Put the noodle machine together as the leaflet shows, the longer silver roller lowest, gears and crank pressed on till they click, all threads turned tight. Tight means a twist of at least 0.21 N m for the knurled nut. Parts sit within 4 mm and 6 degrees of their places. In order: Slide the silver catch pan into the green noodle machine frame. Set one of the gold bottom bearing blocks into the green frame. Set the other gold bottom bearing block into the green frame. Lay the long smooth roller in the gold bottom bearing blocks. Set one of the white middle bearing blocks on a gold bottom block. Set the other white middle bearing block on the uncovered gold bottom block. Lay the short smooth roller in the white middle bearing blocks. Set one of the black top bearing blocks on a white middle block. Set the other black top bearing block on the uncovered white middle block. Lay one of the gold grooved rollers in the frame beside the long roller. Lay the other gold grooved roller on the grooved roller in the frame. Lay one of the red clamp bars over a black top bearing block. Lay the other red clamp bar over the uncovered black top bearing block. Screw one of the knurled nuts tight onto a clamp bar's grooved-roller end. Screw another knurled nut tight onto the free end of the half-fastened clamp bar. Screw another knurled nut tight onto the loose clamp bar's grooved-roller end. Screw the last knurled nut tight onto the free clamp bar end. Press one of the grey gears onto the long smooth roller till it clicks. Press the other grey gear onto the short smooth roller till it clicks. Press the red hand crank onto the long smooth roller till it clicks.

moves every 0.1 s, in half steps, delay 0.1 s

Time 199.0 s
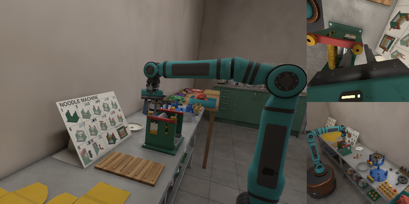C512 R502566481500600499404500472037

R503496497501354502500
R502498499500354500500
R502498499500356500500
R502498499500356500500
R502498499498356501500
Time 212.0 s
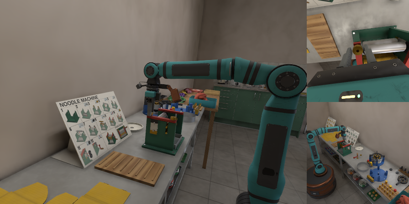C512 R502566481500600500511500599037

R502498499500360500500
R502498499500356500500
R502498499500354500500
R502498499501354502500
R502498499501354502500
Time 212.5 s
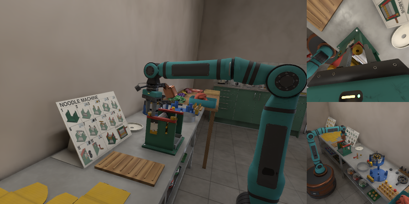C512 R502566481500600499421500561037

R502496499501354502500
R502496499501356502500
R501498497501356502500
R501498497501356502500
R502498499501354502500
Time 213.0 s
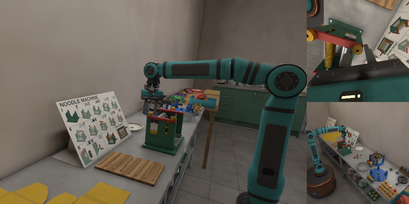C512 R502566481500600499407500462037

R502498499501354502500
R502498499500354500500
R504498498500356500500
R502498499500356500500
R502496499501356502500
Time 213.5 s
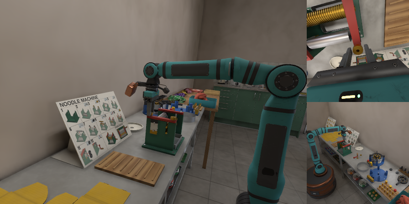C512 R502566481501600500486500401037

R502496499498354501500
R502498499498354501500
R502498499500354500500
R502498499500356500500
R502498499500356500500
